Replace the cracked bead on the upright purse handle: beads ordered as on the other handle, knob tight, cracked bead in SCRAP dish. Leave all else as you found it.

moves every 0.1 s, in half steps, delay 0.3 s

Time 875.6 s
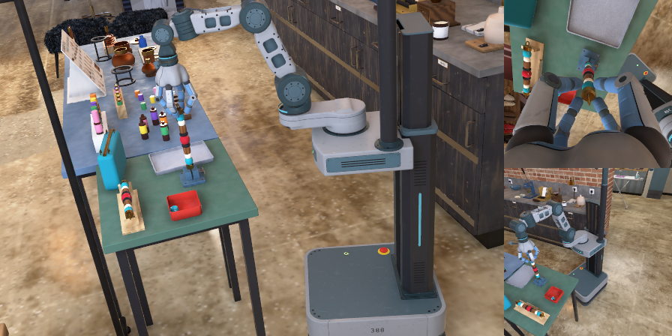C528 R417688710500600500599500488035t500473657i527500657m500527657r473500657e489619715

R500500500500508500500t500505500i495500500m500495500r506500500
R500500500500516500500t500502500i499500500m500499500r502500499
R500500500500516500500t500504499i494500498m500494498r507500498
R500498500500512500500t500504500i496500500m500496500r505500500
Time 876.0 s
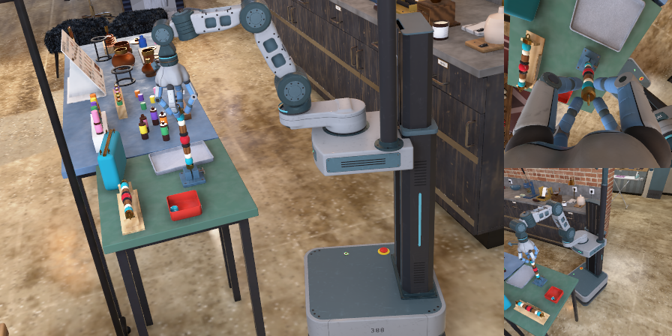C528 R417688710500600500600500492035t500473657i527500657m500527657r473500657e489619715

R500498500500514500500i497500501r503500501
R500500500500524500500t500503501i498500501m500498501r499500501
R500500500500556500500t500504500i503500500m500503500r497500500
R500502500500588500500t500502499i496500498m500496498r505500498
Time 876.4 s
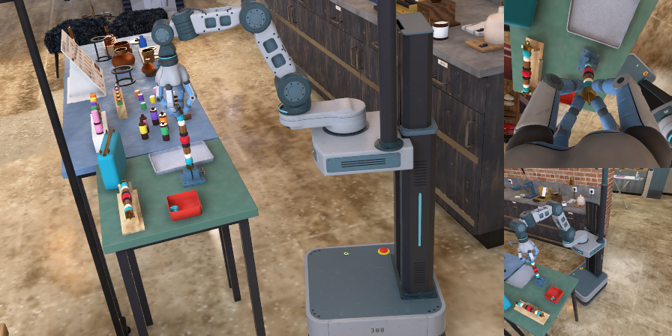C528 R417688710500600500598500482025t500478657i522500656m500523657r479500657e489619714

R500502500500606500500t500505496i490500495m500490495r512500495
R500500500500610500500t500508495i484500493m500484493r517500493
R500498500500610500500m500486494r514500494e503500477
R501498498500610500500r513500494
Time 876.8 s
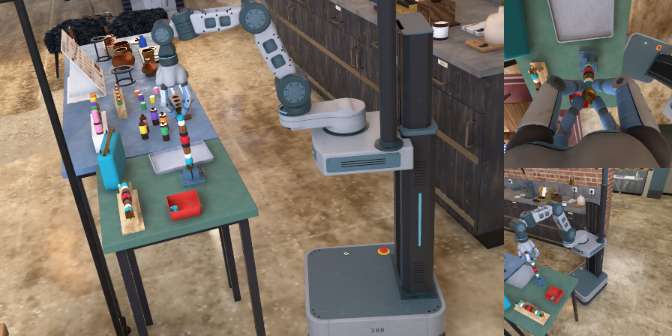C528 R417688710500600500579500438023t500481657i522500657m500523657r479500657e489619713

R501498498500610500500
R501498498500610500500m500488495
R500498497500610500500
R500498497501610498500
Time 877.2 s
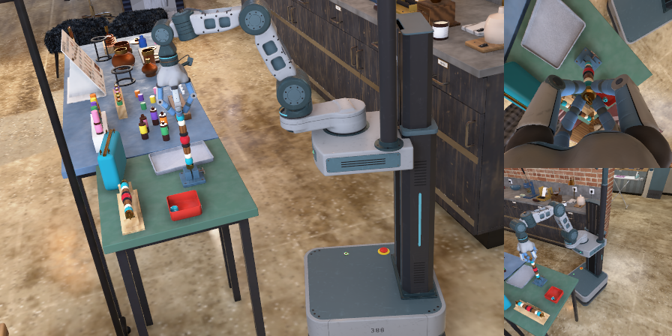C528 R417688710500600500509500400020t500481656i521500656m500520656r481500657e489619709

R498498499501610498500
R498498499500610500500
R498498499502610501500
R497500498500610500500
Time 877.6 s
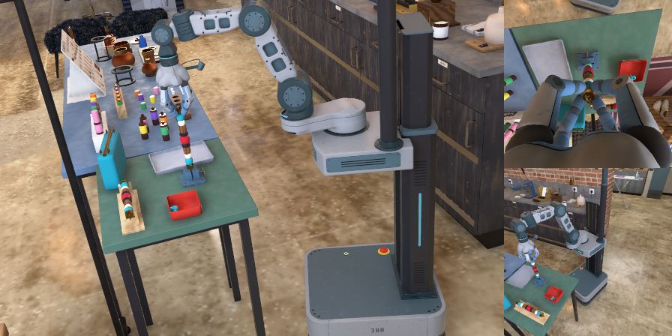C528 R417689710500600500434500425020t500481656i521500656m500520656r481500657e489620706

R497500498500610500500
R497498498500610500500i487499494r513499493
R497498498502610501500i487499494r513499493
R497500498502608501500i487499494r513499493
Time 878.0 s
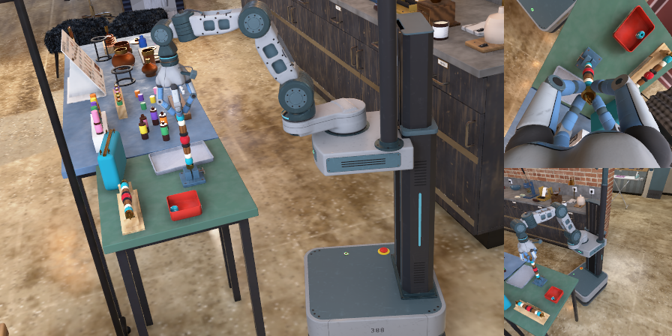C528 R417689710500600500400500506020t500481656i520500656m500520656r481500657e489620703

R496500499499610502500i487498494r514498493
R496500499499610502500i487498494r514498493
R496498499500610500500t500507497i487498494m500488494r514498493
R497498500500610500500i487498494r514498493
